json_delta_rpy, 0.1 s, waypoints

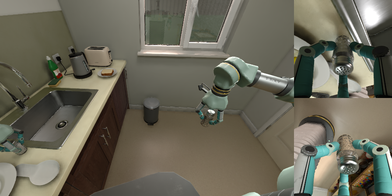R 372 -386 235, 0 0 -100, -42 -91 0, 32, tips 0 -16 145, 22 16 146, -22 17 146. L 540 522 108, 0 0 -100, 94 -34 0, 33, tips 0 24 146, 21 -12 146, -22 -12 146. Base. Head -15 40. Camera 108 -22 651, 74 -20 -65, -27 -96 0

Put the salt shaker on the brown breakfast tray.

{"right": {"position": {"x": 0.1, "y": -0.4, "z": 0.2}, "rotation": {"roll": -0.3, "pitch": -0.1, "yaw": 0.0}, "grip": 0.12, "thumb": {"thumb_x": 0.0, "thumb_y": 8.0, "thumb_z": -4.0}, "index": {"index_x": -21.9, "index_y": -7.1, "index_z": -9.9}, "middle": {"middle_x": 19.8, "middle_y": -9.1, "middle_z": -9.0}}, "left": {"position": {"x": -27.3, "y": -21.9, "z": 48.8}, "rotation": {"roll": 0.1, "pitch": 0.1, "yaw": -0.4}, "grip": 0.13, "thumb": {"thumb_x": 0.0, "thumb_y": -13.0, "thumb_z": -5.8}, "index": {"index_x": -18.1, "index_y": 9.5, "index_z": -9.7}, "middle": {"middle_x": 18.2, "middle_y": 9.2, "middle_z": -9.1}}, "base": {"forward": 0.1, "left": -0.3, "turn_left": 0.0}, "head": {"pan": -0.1, "tilt": -0.7}}
